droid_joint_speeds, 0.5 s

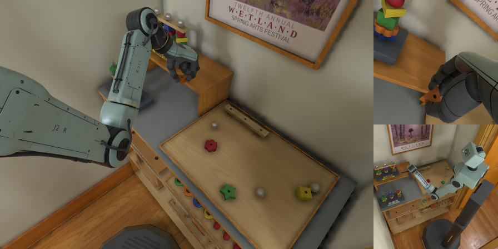R joints -7 18 110 -28 -100 37, 637 -16 201, 0 -1 -100, 75 -66 0, 23, tips 20 35 148, 32 78 150, 8 77 150, -14 51 67. Torso joints 833. Base. Camera 55 -283 678, 59 25 -76, 39 -92 0

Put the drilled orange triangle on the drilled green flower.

[-0.35, 0.07, -0.11, 0.12, 0.11, -0.13, 0.93, 0.000, 0.000, 0.000, -0.001, -0.002, 0.000, 0.000, 0.000, 0.000, 0.000, 0.000, 0.000, 0.000, 0.000, 0.000, 0.000]
